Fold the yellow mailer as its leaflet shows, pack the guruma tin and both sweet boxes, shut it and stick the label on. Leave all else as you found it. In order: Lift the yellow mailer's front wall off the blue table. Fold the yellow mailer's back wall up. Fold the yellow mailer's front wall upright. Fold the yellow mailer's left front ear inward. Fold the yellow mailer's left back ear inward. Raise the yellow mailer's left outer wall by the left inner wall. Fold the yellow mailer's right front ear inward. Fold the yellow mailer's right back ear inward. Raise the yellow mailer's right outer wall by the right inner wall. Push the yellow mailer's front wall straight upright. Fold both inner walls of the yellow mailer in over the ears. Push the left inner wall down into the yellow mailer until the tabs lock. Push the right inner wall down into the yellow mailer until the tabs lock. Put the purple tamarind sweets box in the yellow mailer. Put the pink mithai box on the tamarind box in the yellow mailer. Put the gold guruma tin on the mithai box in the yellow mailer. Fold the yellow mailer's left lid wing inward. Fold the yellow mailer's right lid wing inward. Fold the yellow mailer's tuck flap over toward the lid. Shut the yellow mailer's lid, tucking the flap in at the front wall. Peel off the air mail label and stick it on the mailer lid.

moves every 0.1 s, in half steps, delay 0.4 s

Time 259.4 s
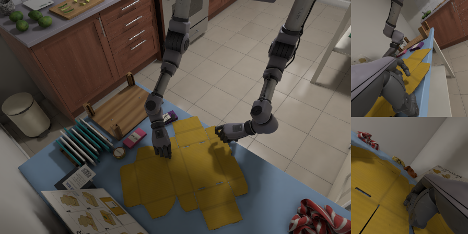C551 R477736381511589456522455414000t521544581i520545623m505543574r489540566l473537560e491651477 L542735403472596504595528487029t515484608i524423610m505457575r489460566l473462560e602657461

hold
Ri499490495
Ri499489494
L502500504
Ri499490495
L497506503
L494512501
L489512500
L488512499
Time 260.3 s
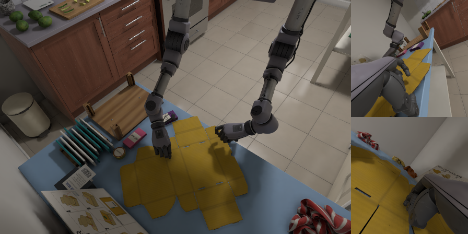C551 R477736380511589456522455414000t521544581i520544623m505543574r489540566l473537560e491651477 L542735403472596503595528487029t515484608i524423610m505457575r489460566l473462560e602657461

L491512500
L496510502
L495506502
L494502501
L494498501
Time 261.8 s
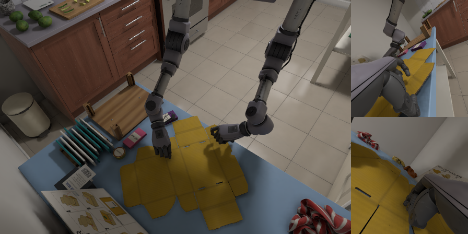C551 R477736380511589456522455414000t521544581i520544623m505543574r489540566l473537560e491651477 L537734401473596504595528487031t517486609i524423610m505457575r489460566l473462560e598656460

hold
Lt496494498
hold
Lt496494498
Lt496494498
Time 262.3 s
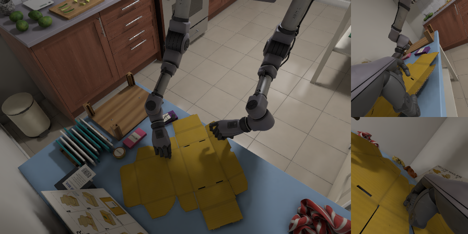C551 R477736380511589456522455414000t521544581i520544623m505543574r489540566l473537560e491651477 L535725401471595504595530487031t517486609i524423610m505457575r489460566l473462560e597656462

R508520518504498500500 L489494500500502504500
R507520516507492501500 L484476498500504511500
R509520516509488500500 L481456496503506516500t496495499
R508520514510486502500 L477446493503508521500t496495499
R507520516508486503500 L475442493503508523500
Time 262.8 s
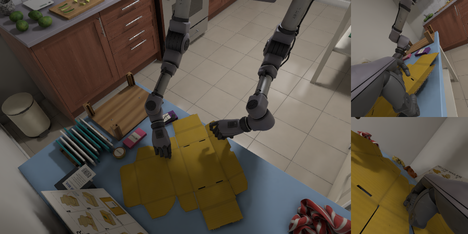C551 R477736380511589456522455414000t521544581i520544623m505543574r489540566l473537560e491651477 L535725401471595505595530487030t516485608i524423610m505457575r489460566l473462560e597656462

R507520516508486503500 L473442492505508522500t497496500
R506522515509484505500 L469442490506510524500t498497500
R506522513509484505500 L467444490506510524500t500499501
R505522515508486503500 L465444491506510524500
R504522518508486503500i500497498 L463446490506510524500t501501500
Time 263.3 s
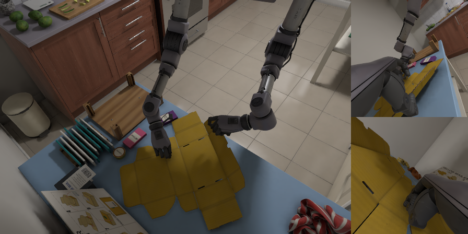C551 R477736380514591461531458415000t521544581i520542622m505543574r489540566l473537560e489649473 L531713400458590508589543483027t514482607i524423610m505457575r489460566l473462560e598656460

R504522518509488505500 L460452489508508523500
R504522520506492504500i500498499 L458456488508508523500t501501500
Ri500499499 L455458487508510523500t501500500
L452462486508510523500t501500500
L450466485508508523500t501500500
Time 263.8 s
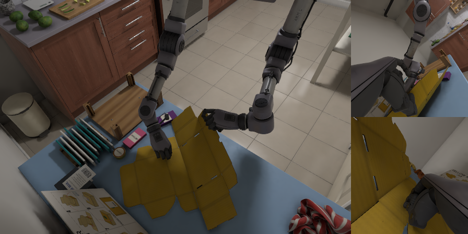C551 R478736380517593467543463417000t521544581i520538620m505543574r489540566l473537560e485645465 L520697397441579517576562478027t513482608i524423610m505457575r489460566l473462560e596656452

Ri500499500 L448470486509508520500
L445474485509508520500
L443480484507506516500
L441486485505504511500
L441492485502502505500t500499499
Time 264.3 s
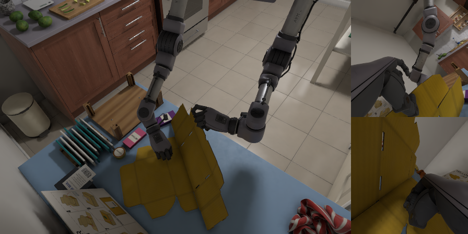C551 R478736379518593469545465418000t521544581i520538620m505543574r489540566l473537560e484643462 L507685392427563527559578478029t515484609i524423610m505457575r489460566l473462560e590653440

L444498488
Ri500501500 L457500491
L466502493
L471504493
L478504494t499501501
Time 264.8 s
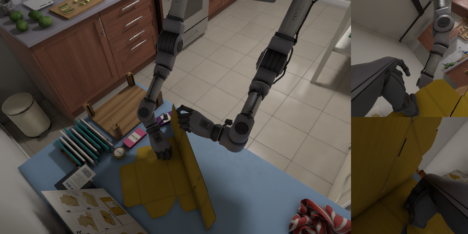C551 R478736379518594470545465418000t521544581i520538620m505543574r489540566l473537560e484643462 L491680387421551535547586479029t516484608i524423610m505457575r489460566l473462560e578644424

Ri500499500 L488504499
hold
Ri500499500
Ri500499500
hold
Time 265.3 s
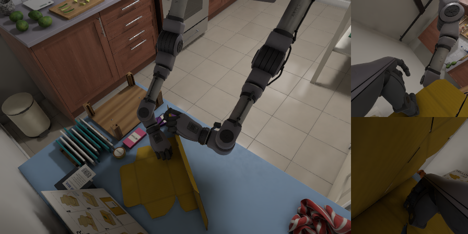C551 R478736379518594470545465418000t521544581i520539620m505543574r489540566l473537560e484643462 L481680385421551535547586479028t516483608i524423610m505457575r489460566l473462560e570633413

Lt499501500
hold
L499502503
Ri500501500 Lt500501500
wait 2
L520502511
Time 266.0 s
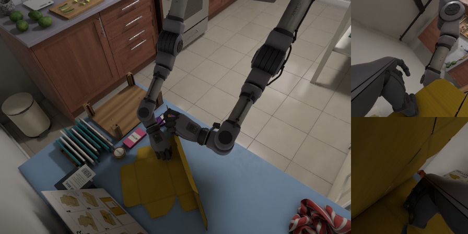C551 R478736379518594470545465418000t521544581i520538620m505543574r489540566l473537560e484643462 L481680384421551534547586479029t515484608i524423610m505457575r489460566l473462560e570632412

R504520520 L539500520
R504520520 L548500525
R505520517i500499500 L552498523499498498500
R505520515 L569506528498498495500
R505520515 L579516531496496491500t500500501
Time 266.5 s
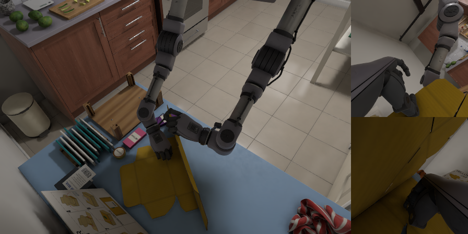C551 R478736379518594470545465418000t521544581i520538620m505543574r489540566l473537560e484643462 L483680385422552534547586479029t515485608i524423610m505457575r489460566l473462560e571634414

Ri500501501 L583526529494492481500
L577534530491490475500
L572544529490490474500
L567550527490490472500
Ri500504503 L566554525492490471500t500499499
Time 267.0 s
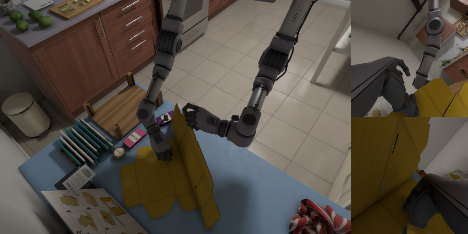C551 R478736378518594470545465418000t521544581i519534618m505543574r489540566l473537560e483641459 L501682392424558530553582478030t515485609i524423610m505457575r489460566l473462560e584650434

R499516522 L561548523493490475500
R497500523 L550522519
R496482521i500503501 L540496515498498496500i500501500
R500462509i500501500 L510474502t500496500i500504500
R494450496i501506503 L468456488t500495500i499506500
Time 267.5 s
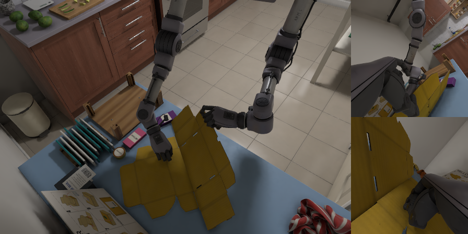C551 R478736378518594470545465418000t521543581i519534618m505543574r489540566l473537560e483640458 L521695398440578517575563478029t515485609i524423610m505457575r489460566l473462560e596656452

R489448500i501509504 L455474483502492504500t500494500i499508500
R491450504 L467508484501480508500t500495500
R477446508498504496500 L481538487501472508500t500493500i499506500
R451438508497512493500 L485552485500468511500t500491500i499506500
R431436511495516489500i500502501 L494556492500472511500t500492500i499508500
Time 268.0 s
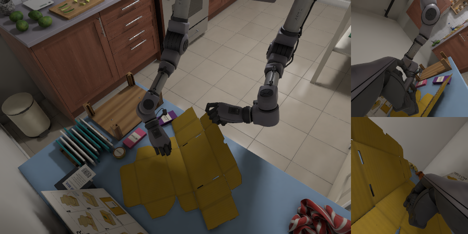C551 R477728381517594471546466418000t521544581i520543623m505543574r489540566l473537560e490650473 L523690398442580515577560480023t515480608i523428610m505457575r489460566l473462560e599657458

R424442512494518487500 L513560499501480506500t500494500
R420450511494518487500 L524560505501488502500t500494500i499506500
R414456514494520487500 L534560507t500504500i500502499
R414470514494520485500 L537556510t501499497i500508496m500500498r500500498l500500498
R411482516494522485500 L538560512498500501500t500501500i500501500m500500499r500500499l500500499
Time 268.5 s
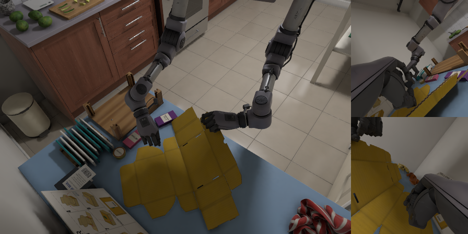C551 R465711383519592467536462415000t521543581i520545624m505543574r489540566l473537560e487652483 L519701395434575501575566499006t515469608i522439610m505457575r489460566l473462560e599656461

R435492511495516489500 L533560510t500496500
R476498504 L529560507t500500501i500499501m500500501r500500501l500500501
R497502499 L530564504t501494498i500506497m500500499r500500499l500500499
L528570503t500498500i500502500m500500501r500500501l500500501
L515556500t500496501i500503501
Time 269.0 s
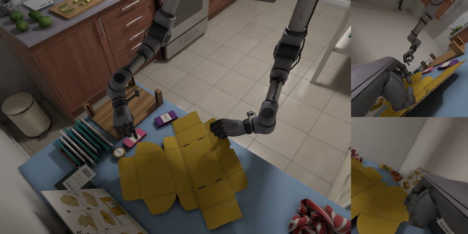C551 R442702387524587458514454412000t521544581i520547624m505543574r489540566l473537560e471648490 L528718397433574498574567502001t516467608i522445609m505456573r489460565l473462559e607657459

L506534499t499497502i500502502m500500501r500500501l500500501
L503526501t500496501
L501522502t500496500
L498516501t501496498i500505497m500500498r500500498l500500499
Lt500500499i500505497m500500497r500500497l500500497
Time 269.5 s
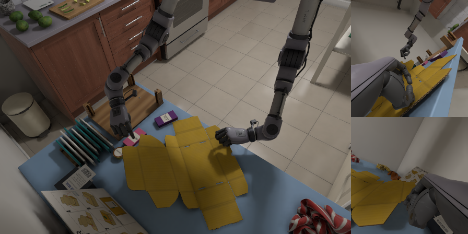C551 R441702387524587457513453413000t521544581i520547624m505543574r489540566l473537560e469647490 L534733398433574498574567502000t516462608i521448609m505457574r489460566l473462560e608656447

Lm500500497r500500497
Li499505498m500500497r500500497l500500498
Lt499501500m500500497r500499498l500499498
Lt499502500r500499498
R498498501 Li500504498
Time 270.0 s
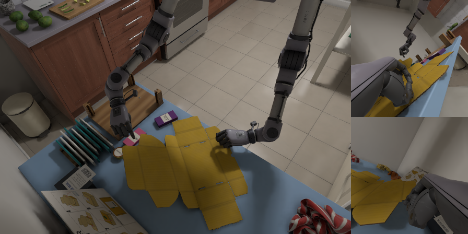C551 R441702387524587457513453413000t521544581i520547624m505543574r489540566l473537560e469647490 L535736398434575498575566502000t516456608i521447610m505456572r489460564l473462558e607655443

Lm500500499
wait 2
R490516498 Lt499503500i500504498
R484534494
R483540490 Li500503498
R487538495
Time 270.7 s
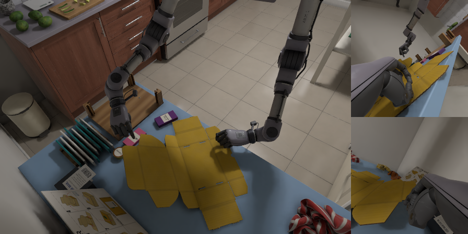C551 R441702387524587457513453413000t521544581i520547624m505543574r489540566l473537560e469647490 L535736398434575498575566502000t516456607i521447610m505456568r488459561l473462555e607656444

R507526501 Lt499504500
R527512508
R536502512
R536492512 Li500503499
R533484511498500501500
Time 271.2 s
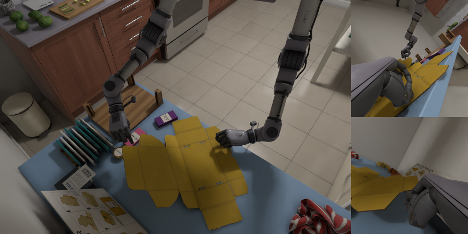C551 R438711385525587457513453413000t521544581i520547624m505543574r489540566l473537560e466643482 L535736398434575498575566502000t516456607i521446610m505456568r488459561l473462555e607656444

R533478510496498500500
R535472511495496498500
R539466513492494497500i500501500
R549462516488492497500 Lt498504501i500502500
R556456517486492498500 Lt498505501
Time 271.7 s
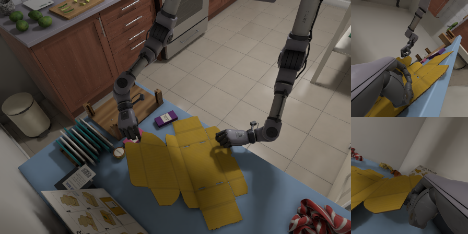C551 R448709388524587456513452413000t521544581i520547624m505543574r489540566l473537560e473649490 L535736398434575498575566502000t516456606i521447609m505456568r488459561l473462555e607656444

R561458519485490496500
R564462522483488497500
R566470521483490497500i500503501
R568480520484490494500
R570492519487490495500i500504501
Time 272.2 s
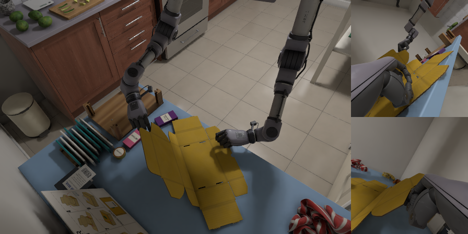C551 R461699392529581450517444419000t521543581i520545624m505543574r489540566l473537560e478652502 L535736398434575498575566502000t516456606i521447609m505456568r488459561l473462555e607656444

R568506516488490497500
R562528507494492501500i500504501
R553550496502494504500i500505502
R546560486503494503500
R537564479503496503500 Li500501499
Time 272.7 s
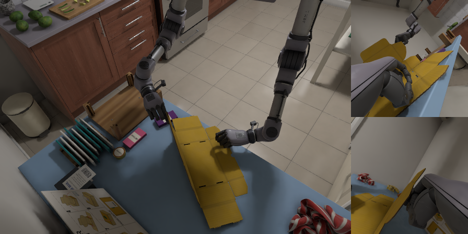C551 R480693397536573442522432430000t521543581i520546624m505543574r489540566l473537560e486654512 L535736398434575498575566502000t516456606i521447609m505456568r488459561l473462555e607656444

R526568475504496505500
R518570472503494507500i500501500
R511570467505492511500 Li500502500
R510566467508490512500
R514546483506492508500
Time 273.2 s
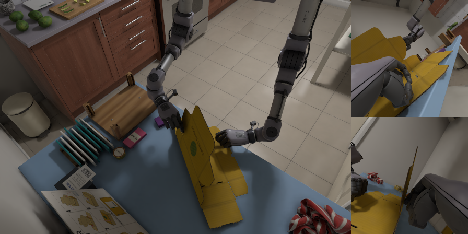C551 R493708395538574444528433431000t521544581i520547625m505543574r489540566l473537560e497656506 L535736398434575498575566502000t516456605i521446609m505456568r488459561l473462555e607656444

R519526498
R518518507i500506502
R517514508
R516514506i501506502 Li500503499
R516514506i500505501 Lt500505502
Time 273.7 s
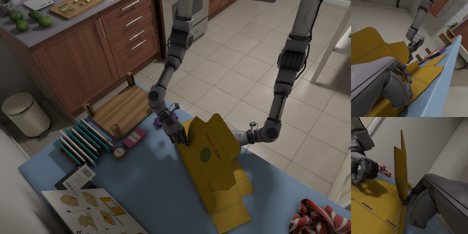C551 R497723388536578449537438431000t521543581i520546624m505543574r489540566l473537560e496655489 L534736397434575498575566502000t515456605i521446609m505456568r488459561l473462555e606656443

R516516506
R518516505
R516516506i501506502
hold
Lt501504502
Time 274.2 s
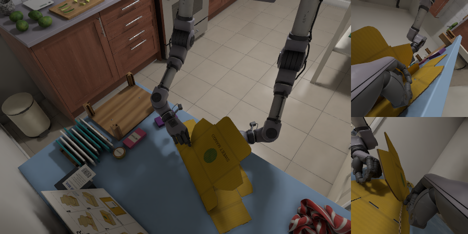C551 R499726389535579449537438431000t521544581i520547624m505543574r489540566l473537560e498655488 L534736397434575498575566501000t514456605i521447609m505456568r488459561l473462555e606655443

Li500503499
hold
Ri500505501
hold
hold
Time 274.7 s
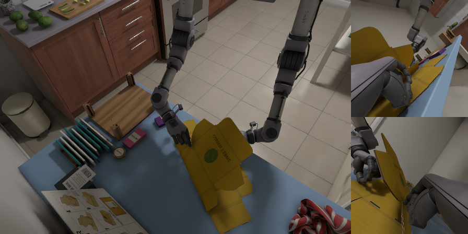C551 R500726390535578449537438431000t521544581i520548625m505543574r489540566l473537560e498655488 L534736397434575498575566502000t515456605i521447609m505456568r488459561l473462555e606656443

Ri501506502 Lt501503502
Ri501507502
hold
Li500504499
Ri501507502
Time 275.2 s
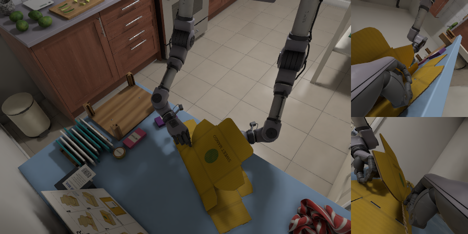C551 R500726389535578449537438431000t521544581i520547624m505543574r489540566l473537560e498655488 L534736397434575498575566502000t515456605i521447609m505456568r488459561l473462555e606656443

Ri501508502
hold
Ri501509502
hold
Ri501509502
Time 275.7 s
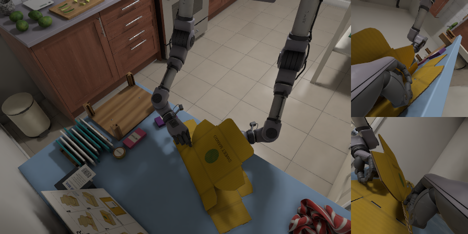C551 R500727390535579449537438431000t521544581i520547624m505543574r489540566l473537560e498655488 L534736397434575498575566501000t515456606i521447610m505456568r488459561l473462555e606656443

Ri501510502
hold
hold
Ri501509502
hold
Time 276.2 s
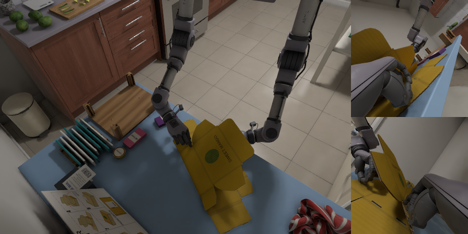C551 R500727390535579449537438431000t521544581i520548625m505543574r489540566l473537560e498655488 L534736397434575498575566501000t515456606i521447610m505456568r488459561l473462555e606656443

hold
hold
hold
Rt501501499
hold
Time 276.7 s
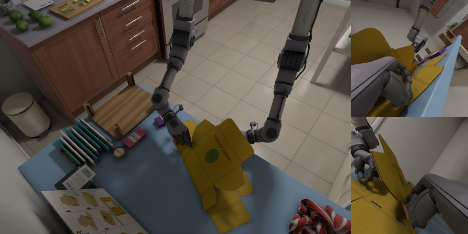C551 R500727390535579449538438431000t521544581i521550625m505543574r489540566l473537560e498655488 L534736397434575498575566501000t515456606i521447610m505456568r488459561l473462555e606656443

Ri501507501
hold
hold
Ri501506501
hold
hold
Lt501502501
Rt499499500
Ri500505501
Li500504498
hold
Ri500505501
hold
hold
hold
Rt501500500
hold
hold
Rt500501500
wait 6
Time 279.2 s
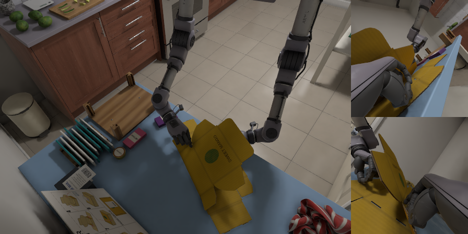C551 R501727389535579449537438431000t521544580i521549625m505543574r489540566l473537560e498655488 L534736397434575498575566502000t515456606i521447610m505456568r488459561l473462555e606656443

hold
hold
hold
hold
hold
hold
Rt500499500
hold
hold
hold
hold
hold
hold
hold
hold
hold
Rt500501500
hold
Ri501506501
hold
hold
hold
hold
hold
Rt500499500
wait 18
Rt500501500
hold
hold
hold
hold
R493496494500488500500t500499500
R480486485500478500500
R470480482500484500500
R471482489
R472486491
R471488489 Lt501503501
R469492490
R470496491i500501500
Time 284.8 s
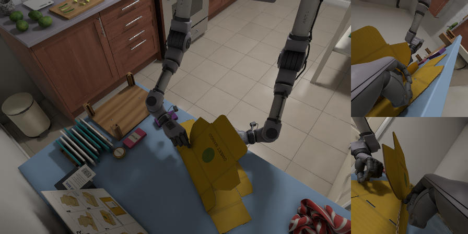C551 R497724387540579453544438435000t521544580i521551626m505543574r489540566l473537560e492653481 L534736397434575498575566501000t515456606i521447610m505456568r488459561l473462555e606656443

R466498493499502498500i500497499
R460500498498506495500 L501506508503500501500
R455496511496512486500 L504492509502492499500t501504502i500503499m500500501r500500501l500500501
R458486528494518481500 L509478511501484497500t501505502i500500499m500500504r500501504l500501503
R459470551494514487500 L515476509502490490500t501508501i501493500m500500506r500501505l500501504
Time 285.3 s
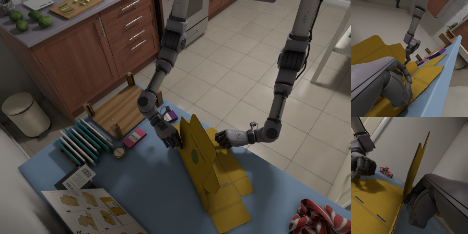C551 R489721384540579453544438435000t521544580i521550625m505543574r489540566l473537560e487650477 L534736397434575498575566501000t515456606i521447610m505456568r488459561l473462555e606655443

R463452565496506495500 L516484502501500482500t500504501i500496500
R465440570497500497500 L515490495500506476500t500505501i501495501
R476446570499500498500 L520496496500508471500
R526484550500506504500 L520498496500510470500t500505500i501495500
R580526528502512510500 L522498495501510469500t500501500i500499500
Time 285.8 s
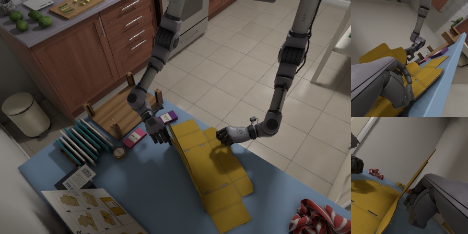C551 R478717389543572446531432433000t521544580i520546624m505543574r489540566l473537560e480650483 L537733399438578494578563507000t516461608i522446609m505457572r489460564l473462558e610657454

R605548510503516512500 L526498495501510469500t500503500i500497500
R599550496502516514500 L520498496501510473500t500506500i500495500
R585554474504514514500 L507498497499506483500t500509500i501491500
R573560448502512510500 Lt500510501i501490500
R555560426501508508500 Lt500509501i501490500
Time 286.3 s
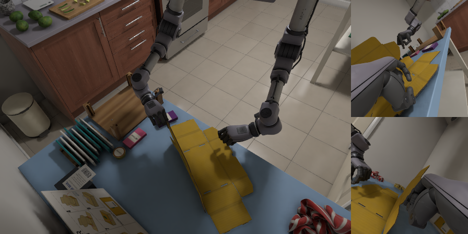C551 R481711404538574444529433432000t521544580i520546624m505543574r489540566l473537560e485654509 L543732398460592499592540501005t515468608i522439610m505456574r489460566l473462559e608657460

R535552421502506505500 Lt500508501i501493500
R519530448 Lt500505500
R505510487 Lt500503499
Lt500501499
hold
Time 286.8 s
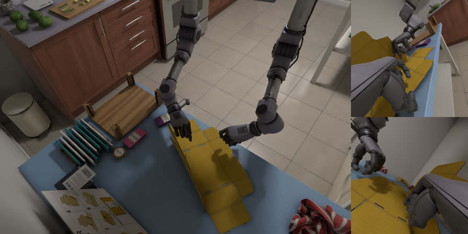C551 R502726394523578442527437427000t521544580i520546624m505543574r489540566l473537560e506657499 L546732397473596501596527497022t515479609i523427610m505456574r489460566l473462559e605657461

R499498498
hold
L499500498
L500500496
hold
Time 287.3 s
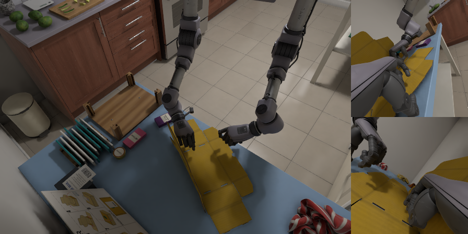C551 R504730387522579442527438426000t521544580i520546624m505543574r489540566l473537560e505656491 L546732397472596501596528497029t515484608i524424610m505456574r489460566l473462559e605657461

L500500500
hold
hold
R499518498 L489514496
R499534498 L482524493
R497532499 L484516494
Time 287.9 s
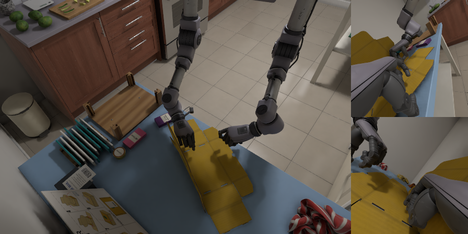C551 R504730387522579442527438426000t521544580i520546624m505543574r489540566l473537560e505656491 L546732397472596501596528497029t515484608i524424610m505456574r489460566l473462559e605657460

R500526500
R502526504
R498522501 L499500498
R500522504
Ri500502501
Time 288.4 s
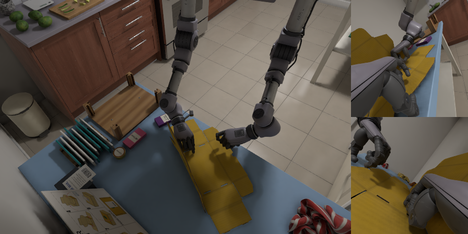C551 R504736387522578442527438426000t521544580i520546624m505543574r489540566l473537560e501655485 L543735396472596501596528497029t515484608i524424610m505456574r489460566l473462559e603657457

hold
Ri500499500
Ri500497499
hold
Ri500495498 L504498498
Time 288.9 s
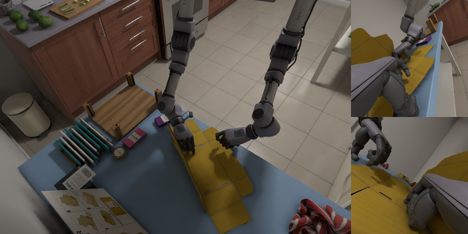C551 R504737387523577441526437427000t521544580i521549625m505543574r489540566l473537560e498653481 L543736396472596501596528497029t515484608i524424610m505456574r489460566l473462559e603657457

L505498498
hold
hold
Ri500499500
hold
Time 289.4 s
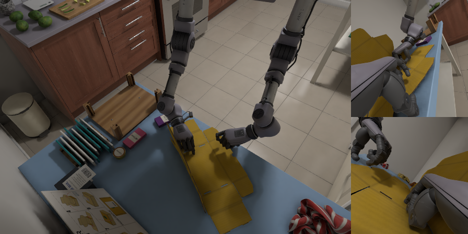C551 R504737387523577441526437427000t521544580i521549625m505543574r489540566l473537560e498653481 L543735395472596501596528497029t515484608i524424610m505456574r489460566l473462559e603657457

R502520505504500505500i500498499 L499502498
Ri500495498 L496506495
L491508495
Ri500497499 L491510495
R503520507 L492510497
R507520510 L492506497
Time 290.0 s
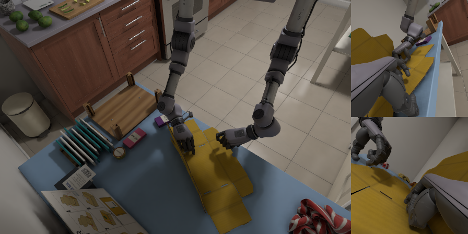C551 R504737387523578441527437427000t521544580i521549625m505543574r489540566l473537560e498653481 L543736395472596501596528497029t515484608i524424610m505456574r489460566l473462559e603657457

R509520511i500497499 L492504497
R512520512i500496498 L494502496
L495496498500498500500
R511518510 L495492498
L493490499
